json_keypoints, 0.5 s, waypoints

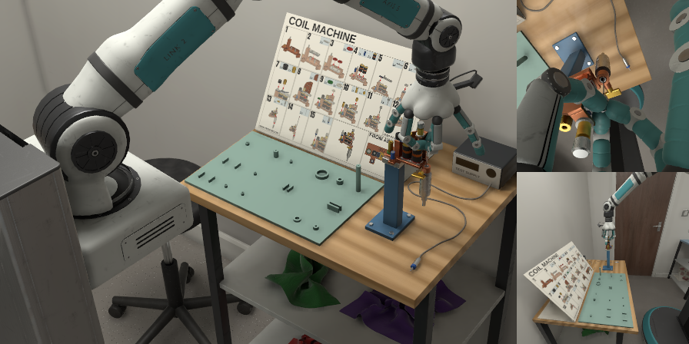R 677 -184 227, 0 0 -100, -96 -27 0, 2, tips 0 -8 131, 92 -30 144, 6 7 132, -7 6 132, -91 -30 144. Base. Camera -444 -944 1162, 54 60 -59, 71 -70 -6
{"arm": {"points": [677.4, -184.4, 347.4, 688.0, -181.4, 227.4, 666.8, -187.3, 227.4], "thumb": [0.0, -7.9, 131.3], "index": [92.0, -30.0, 144.3], "middle": [6.2, 7.5, 132.4], "ring": [-6.7, 6.4, 132.3], "little": [-91.5, -30.0, 144.2]}, "base": [0.0, 0.0, 0.000]}

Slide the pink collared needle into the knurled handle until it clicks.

{"arm": {"points": [676.7, -184.4, 339.6, 686.1, -181.6, 219.6, 666.8, -187.0, 219.6], "thumb": [0.0, 3.1, 123.3], "index": [89.0, -29.4, 144.9], "middle": [-2.9, -2.5, 122.4], "ring": [2.5, -1.6, 123.4], "little": [-90.2, -29.8, 144.9]}, "base": [0.2, 0.0, 0.000]}
